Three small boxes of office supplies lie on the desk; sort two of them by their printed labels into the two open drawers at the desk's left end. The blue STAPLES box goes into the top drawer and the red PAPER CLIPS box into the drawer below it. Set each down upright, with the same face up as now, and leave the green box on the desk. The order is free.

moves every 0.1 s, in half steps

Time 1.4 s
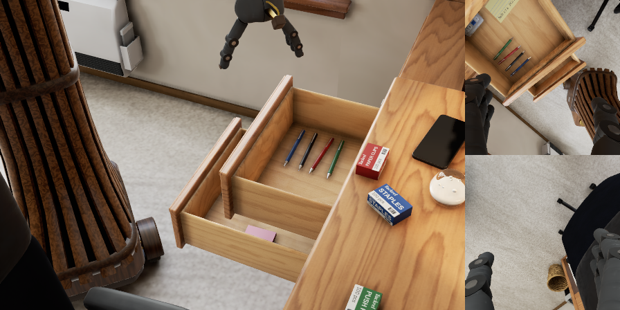C544 R312664350500600500595500532126t500425645i523574647m500574647r477574647e307610435 L506677504500600500405500468126t500576645i523426647m500426647r477426647e513569574

Lt500499500i500501500m500501500r500501500
L504496496500498500500t500491500i500509500m500509500r500509500
L512492489500496500500t500488500i500512500m500512500r500512500
L522492482500496500500t500489500i500511500m500511500r500511500
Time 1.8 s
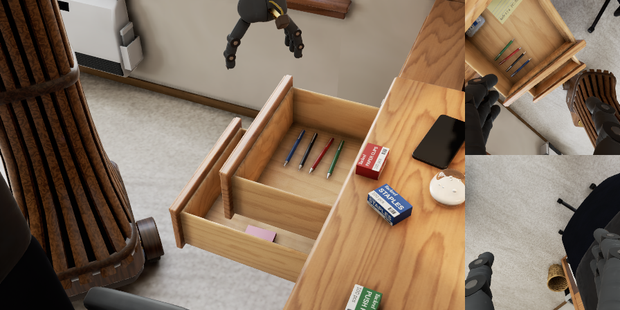C544 R312664350500600500595500532126t500425645i523574647m500574647r477574647e307610435 L508676502500600500406500466112t500566645i523436647m500436647r477436647e512571575

L529494474500496500500t500491500i500511500m500511500r500511500
L539498462497494499500t500493500i500511500m500511500r500511500
L553500449494494496500t500494500i500511500m500511500r500511500
L560494436490494494500t500494500i500511500m500511500r500511500
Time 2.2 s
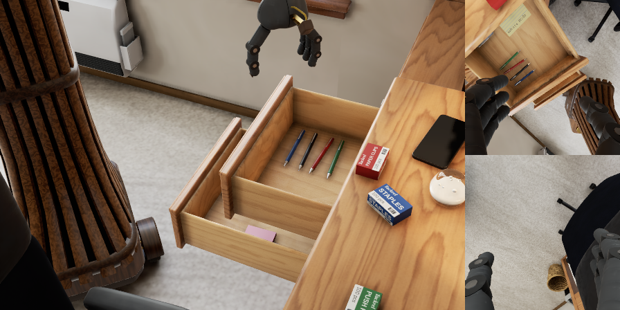C544 R313664350500600500595500532126t500425645i523574647m500574647r477574647e307610435 L518676493501600497407499463092t500558646i523449647m500449647r477449647e505591577

L565486429482492491500t500493499i500511500m500511500r500511500
L565480425477492489500t500492499i500504500m500504500r500504500
L564478423476494488500t500491500i500504500m500504500r500504500
L564480423476494488500t500490500i500503500m500503500r500503500
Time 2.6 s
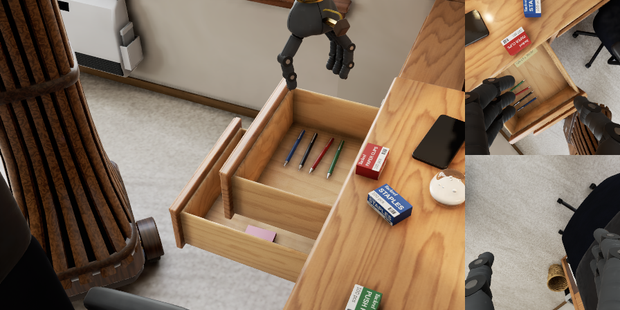C544 R313664350500600500595500532126t500425645i523574647m500574647r477574647e307610435 L533672476508598481409500458076t500550645i523457647m500457647r477457647e502602569

L563482421479494488500t500499500i500502500m500502500r500502500
L562484419481494489500t500489499i500508499m500508499r500508499
L562482419481494489500t500497500i500501500m500501500r500501500
L560480423481492489500t500497500
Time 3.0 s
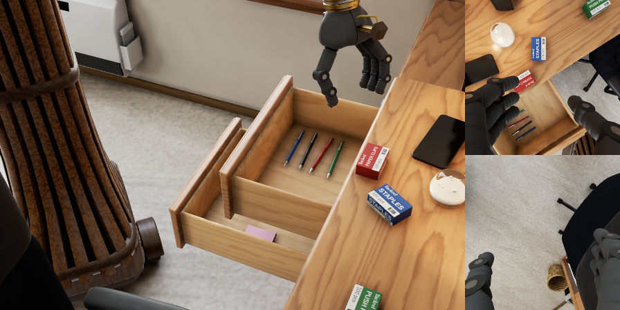C544 R313664350500600500595500532126t500425645i523574647m500574647r477574647e307610435 L547668458516594468411499454065t500543645i523461647m500461647r477461647e499612555

L554480430483492488500
L548480440486492489500t500499500
L541482448487492491500
L532486457489494492500
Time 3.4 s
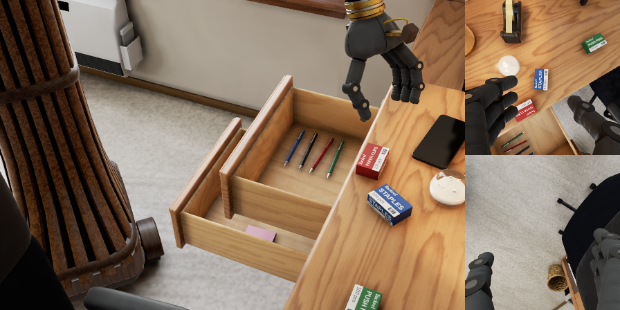C544 R313664350500600500595500532126t500425645i523574647m500574647r477574647e307610435 L557664444523589460414499449066t500543645i523459647m500459647r477459647e497615541

L526490467492494493500
L517494480
L505498493496498497500
hold
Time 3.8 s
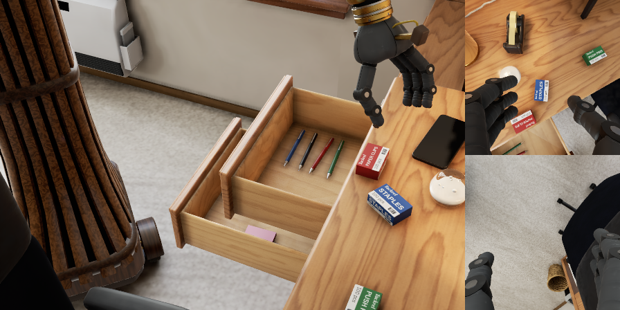C544 R313664350500600500595500532126t500425645i523574647m500574647r477574647e307610435 L560663440526587458415500447066t500543645i523459647m500459647r477459647e496615536

hold
hold
hold
hold
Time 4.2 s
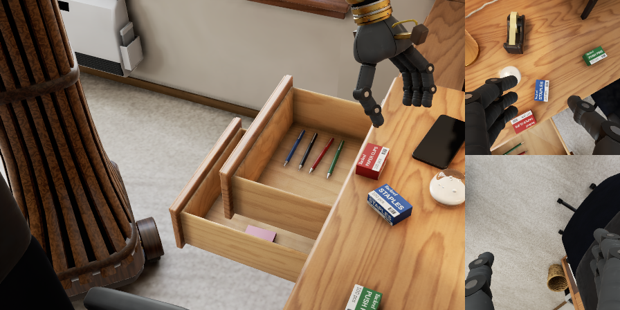C544 R313664350500600500595500532126t500425645i523574647m500574647r477574647e307610435 L560663441526587457415500447066t500543645i523459647m500459647r477459647e496615536

R500506500e500508500 L500506500e499508498
R499518503e500520500 L500518500e499520498
R499532503e500534500 L500532500e500532500
R500542500e500540500 L500542500e500540500
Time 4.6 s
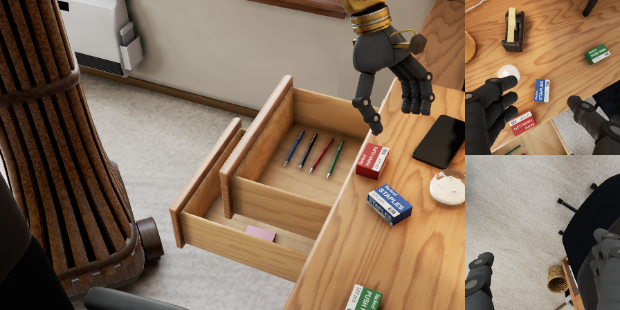C544 R312670350500600500595500532126t500425645i523574647m500574647r477574647e307614435 L560669441526587457415500447066t500543645i523459647m500459647r477459647e496619536

R500552500e502542499 L500552500e497544499
R500546500e502540499 L500546500e499542498
R500538500e500540500 L500538500e500540500
R500536500e500540500 L501536502e500540500
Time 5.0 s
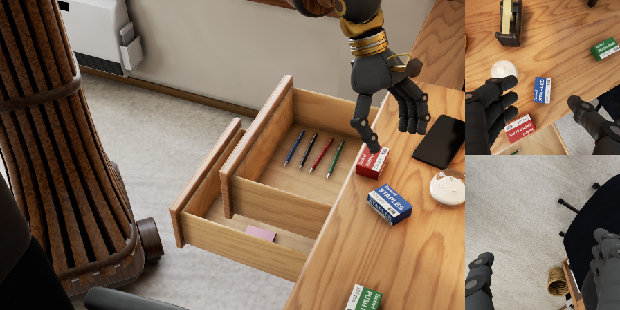C544 R313680350500600500595500532126t500425645i523574647m500574647r477574647e307623435 L560679441526587458415500447066t500543645i523459647m500459647r477459647e495629536

R498538501e500540500 L501538502e500540500
R498540501e500540500 L500538500e500540500
R500540500e500540500 L500538500e500540500
R500540500e500542500 L498540501e500540500
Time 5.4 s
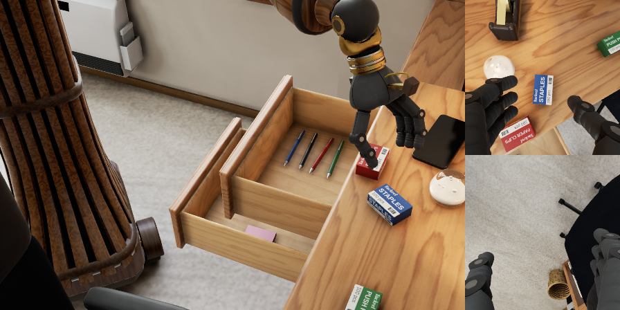C544 R313689350500600500595500532126t500425645i523574647m500574647r477574647e307632435 L560688441526587457415500447066t500543645i523459647m500459647r477459647e496638536

R501538502e500542500 L498538501e500540500
R499540503e500540500 L500540500e499540498
R500538500e500538500 L500536500e500538500
R500536500e500540500 L500536500e500538500
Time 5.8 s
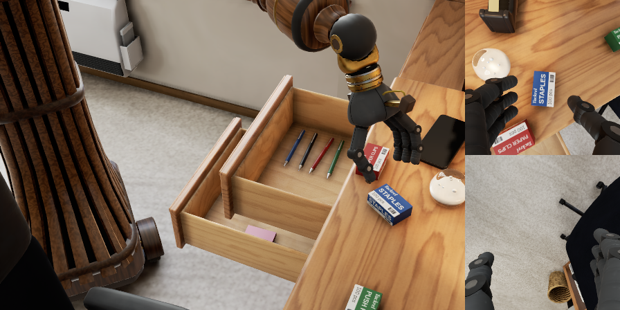C544 R313698350500600500595500532126t500425645i523574647m500574647r477574647e307641435 L560697441526587457415500447066t500543645i523459647m500459647r477459647e495647536

R500532500e500540500 L501532502e503538501
R498522501e497536499 L500522500e504532503
R500508500 L498510501
hold
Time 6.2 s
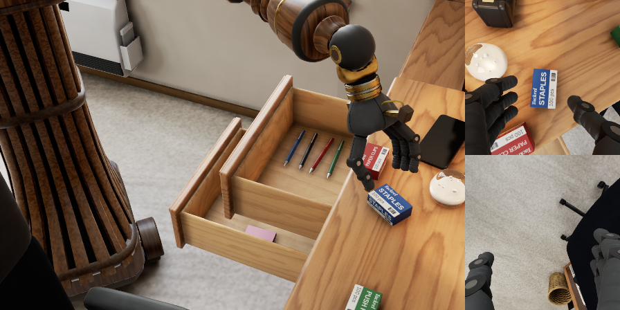C544 R313702350500600500595500532126t500425645i523574647m500574647r477574647e306648435 L560701441527587457415500447066t500543645i523459647m500459647r477459647e496653536

hold
hold
L500500500
L502500499t500497500i500503500m500503500r500503500
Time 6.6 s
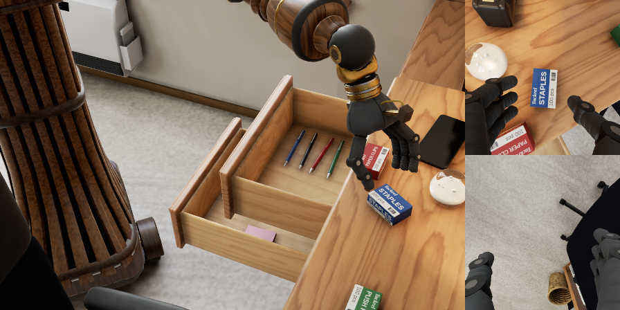C544 R313702350500600500595500532126t500425645i523574647m500574647r477574647e307647435 L560701441526587457415500447066t500543645i523459647m500459647r477459647e496653536

L504504489t500494500
L507512479t500498500
L512524474t500493499i500504499m500504499r500504499
L510536475t500484497i500509499m500509499r500509499
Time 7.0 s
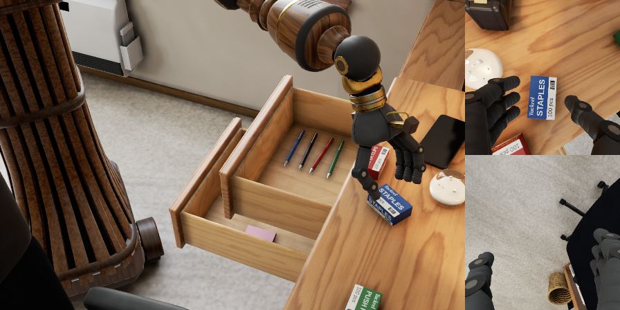C544 R313702350500600500595500532126t500425645i523574647m500574647r477574647e307647435 L562705436526587457415500447056t500537645i523463646m500463646r477463646e494654530

L505538484t500500499i500501500m500501500r500501500
L502534495t500504500
L500526500
L498518501t500504501i500498500m500498500r500498500
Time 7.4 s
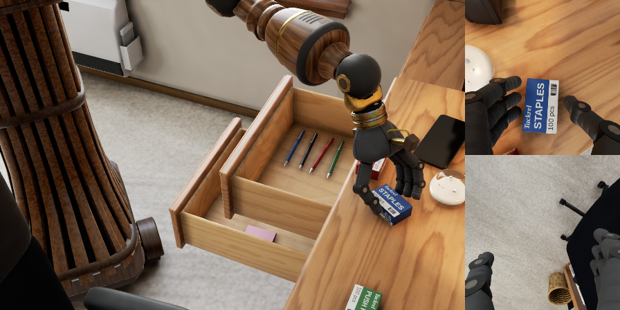C544 R313702350500600500595500532126t500425645i523574647m500574647r477574647e307647435 L562712434526587457415500447055t500537644i523464647m500464647r477464647e492655525

L498512501
L500508500
hold
hold
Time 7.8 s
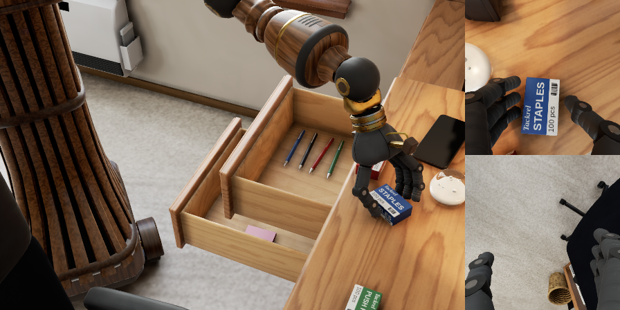C544 R313702350500600500595500532126t500425645i523574647m500574647r477574647e307647435 L562713434527587458415500447058t500539645i523463647m500463647r477464646e492655525

Lt500497500i500503500m500503500r500503500
Lt500488500i500512500m500512500r500512500
Lt500488500i500512500m500512500
Lt500496500i500502500m500502500r500503500
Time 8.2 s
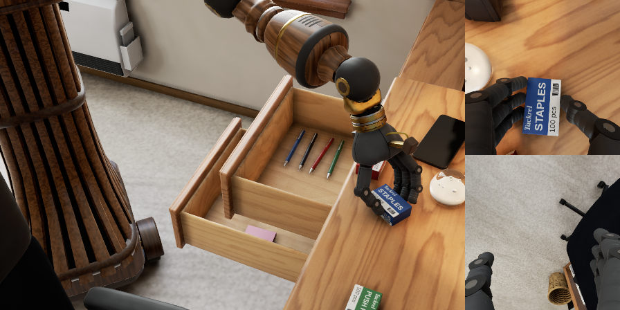C544 R313702350500600500595500532126t500425645i523574647m500574647r477574647e307647435 L562713435527587458415500447042t500531645i523473647m500471647r477471647e492655525

Lt500492498i500503499m500503499r500503499
Lt500481494i500507498m500509497r500508498
Lt500472489i500514496m500516495r500514496
Lm500517496r500515497
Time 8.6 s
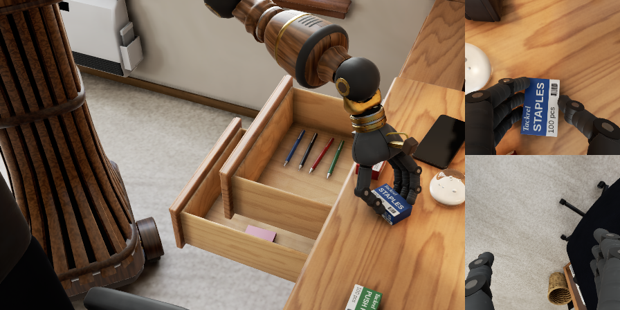C544 R313702350500600500595500532126t500425645i523574647m500574647r477574647e307647435 L562713434527587458415500447039t500527644i523475646m500471646r477471646e492655525

L500492500t500474490i500513497m500519495r500518496
L500480500
L500462500
L501452502
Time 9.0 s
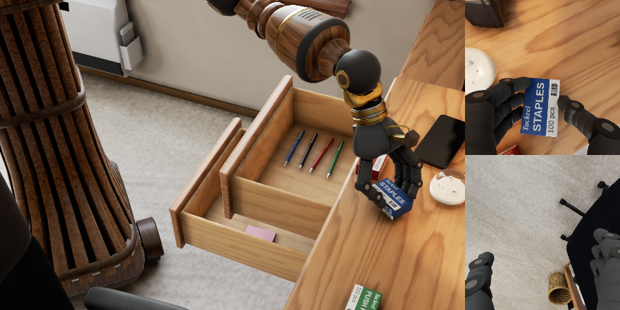C544 R313702350500600500595500532126t500425645i523574647m500574647r477574647e307647435 L562708434527586457415500447039t500527644i523475646m500471646r477471646e493654526

L501466502500502500500t500477492i500511497m500518496r500516496
Lt500474490i500513496m500519495r500517495
hold
hold
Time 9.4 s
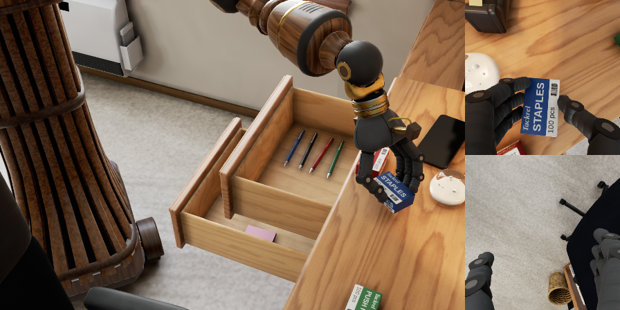C544 R313702350500600500595500532126t500425645i523574647m500574647r477574647e307647435 L562705435526587457415500448039t500527644i523475646m500471647r477471646e494653527

L493486508500506500500
L483474520500514500500
L469474536500522500500
L454482550500528500500
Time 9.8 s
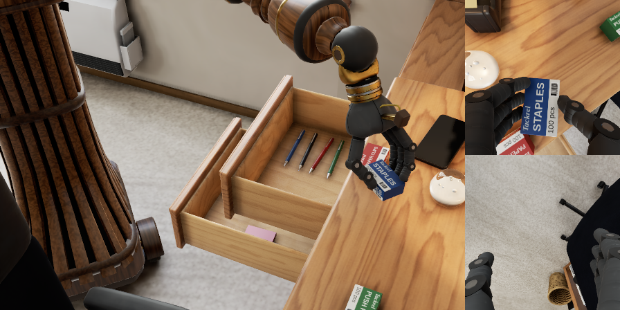C544 R313702350500600500595500532126t500425645i523574647m500574647r477574647e307647435 L557701440521587455409500459039t500527644i523475646m500471647r477471646e496653535

L442488563500532500500
L434494569501534502500
L432506570502534504500
L434518569502532504500
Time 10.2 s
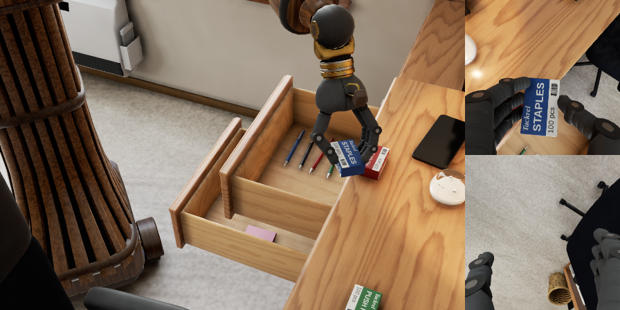C544 R313702350500600500595500532126t500425645i523574647m500574647r477574647e307647435 L542701455509587452402500482039t500527644i523475646m500471647r477471646e501646558

L438534569501532502500
L443546569501530502500
L452558573501526502500
L462564575498524501500
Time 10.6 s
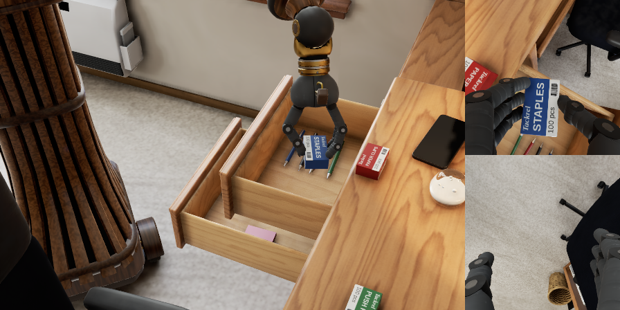C544 R313702350500600500595500532126t500425645i523574647m500574647r477574647e307647435 L530712470499587451400500503039t500527644i523475646m500471647r477471646e504634574

L469568576498518501500t500477492i500512496m500518495r500516496
L475570571498510501500t500483495i500509497m500515496r500513497
L487578545498504501500
L496586515
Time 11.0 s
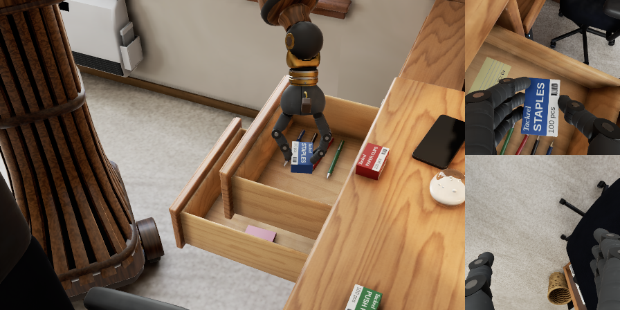C544 R312702350500600500595500532126t500425645i523574647m500574647r477574647e307647435 L526729482495587450401500510039t500528644i523476646m500471647r477471646e500636581

L496588502t500481494
R501498502 L497584504t500478493i500510497m500516496r500514497
R504500498 L500574504500500500500t500475491i500512496m500518495r500516496
R504500498 L499562503t500474490i500513496r500517496
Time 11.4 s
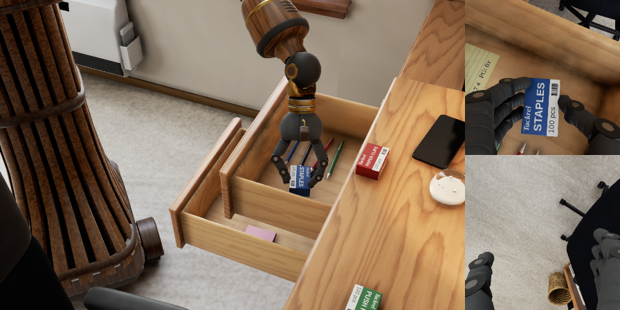C544 R313702350500600500595500532126t500425645i523574647m500574647r477574647e306648436 L525747482494586450401499511039t500528644i523476646m500471647r477472646e488655575

R502498499 L500548500
R499498498 L499534498m500518495
L501522497
L499516498t500477492i500511496m500517495r500515496
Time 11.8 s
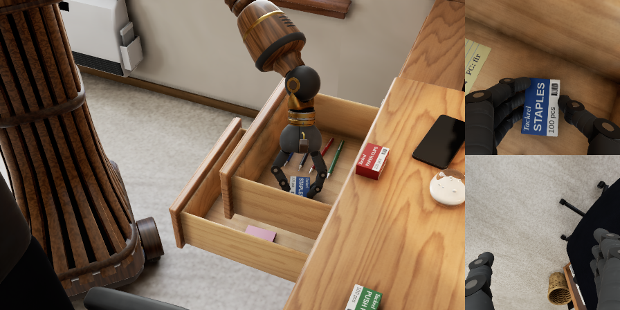C544 R313702350500600500595500532126t500425645i523574647m500574647r477574647e307647435 L525754482494586450401500511039t500528644i523476646m500471647r477472647e483661570

L500510500t500482495i500508497m500514497r500512497
L501508502
hold
hold
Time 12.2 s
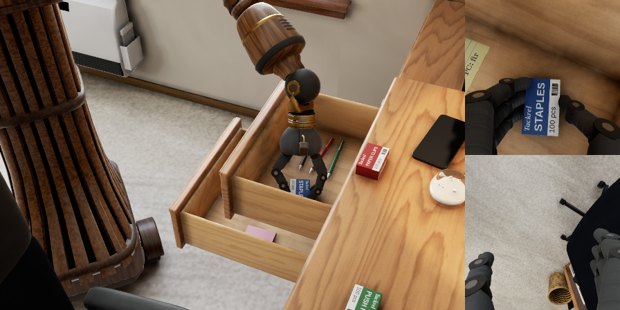C544 R313702350500600500595500532126t500425645i523574647m500574647r477574647e307647435 L525756482494586450401500511039t500529645i523476646m500472647r477472646e483662569

R496500502
L498500501
R501498502 L499500503
Lt500486496i500506498m500510497r500508498
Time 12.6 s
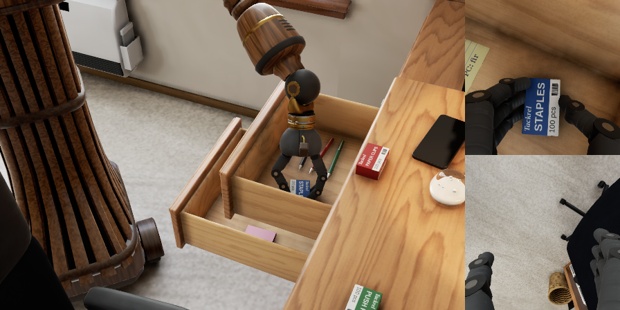C544 R313702349500600500595500532126t500425645i523574647m500574647r477574647e306647435 L526756481495586450401500511039t500529645i523476646m500472647r477472646e483662568

Lt500495499i500502499m500503499r500503499
R498496505 L498498505t500501500i500499500m500499500r500499500
R496498504 L498496501500500500500t500502500i500498500m500498500r500498500
R494502501 L500496496t500503500i500496500m500497500r500497500
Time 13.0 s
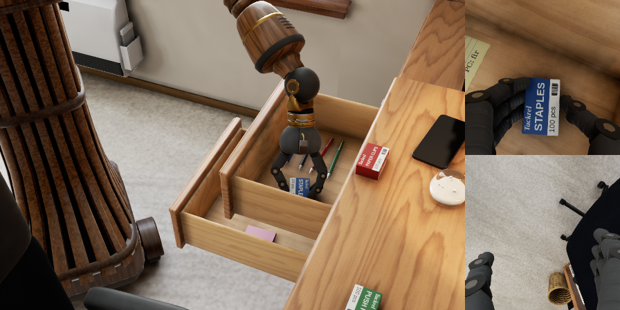C544 R312702350500600500595500532126t500425645i523574647m500574647r477574647e306648436 L525755483495587450401500510044t500531645i523475646m500469647r477470646e483661570

L500492496t500504500i500495500m500496500r500496500
L499486498t500511500i500487501m500490500r500490500
R502498499 L500476500i500488501
L501464502i500490501m500494500
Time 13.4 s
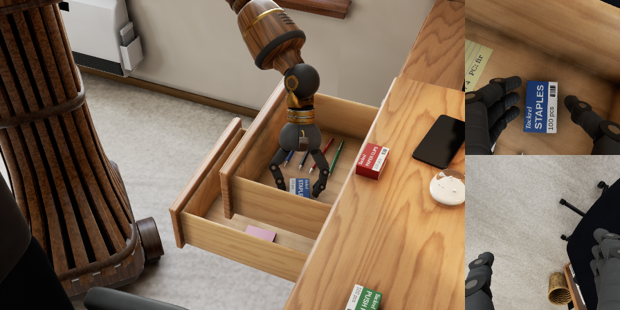C544 R312702350500600500595500532126t500425645i523574647m500574647r477574647e307647435 L525751482495587450401500510061t500540645i523463647m500461647r477461646e484660571

L501442502
R501498502 L500424504
L501418506
L500424504
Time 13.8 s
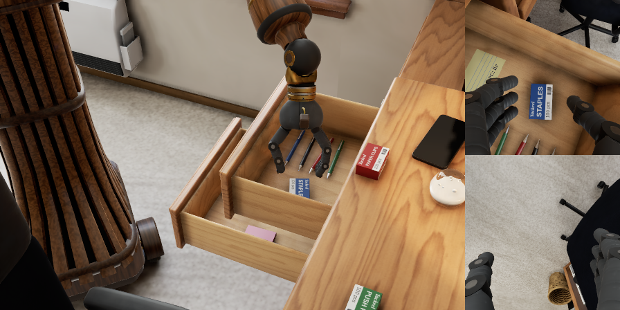C544 R312702350500600500595500532126t500425645i523574647m500574647r477574647e306647435 L526735483495587450401500510064t500542645i523460647m500460647r477460646e492648579

R500500500 L500436500
L499446498
L499458498
L500470500
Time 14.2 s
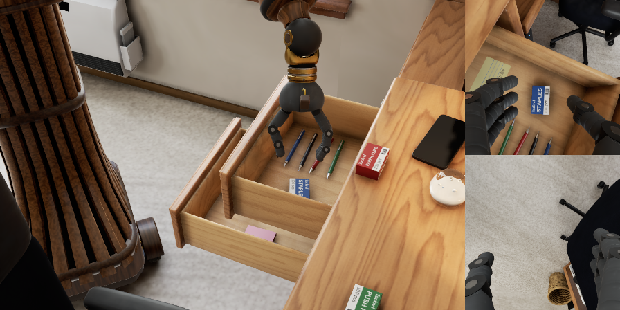C544 R312702350500600500595500532126t500425645i523574647m500574647r477574647e307647435 L525724482495587450401500510064t500542645i523460647m500460647r477460646e501633581

L500484500
hold
L500500500
hold
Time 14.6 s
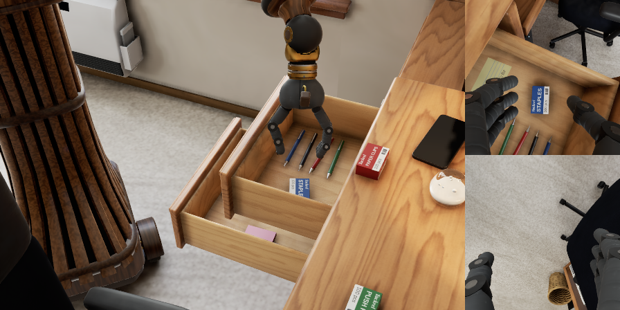C544 R312702350500600500595500532126t500425645i523574647m500574647r477574647e306647435 L525723483495587450401500510064t500542645i523460647m500460647r477460646e503630581

R500500500 L500496500500502500500t500501500i500499500m500499500
L505484493502508499500
L511472486504512498500
L521460474504516498500
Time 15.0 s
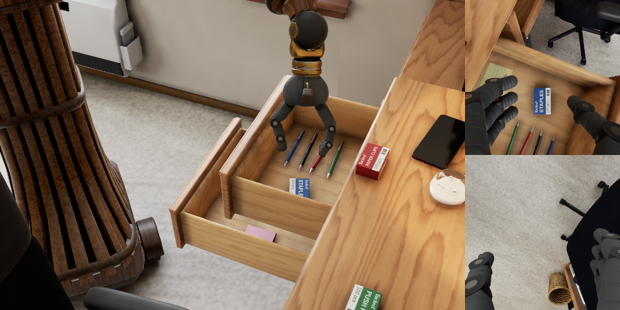C544 R312702350500600500595500532126t500425645i523574647m500574647r477574647e307647435 L527719480492587452401500517065t500542645i523459647m500459647r477460646e504628580

L528452466506522499500
L537440463504526500500
L545432464504528498500
L549438469504526498500
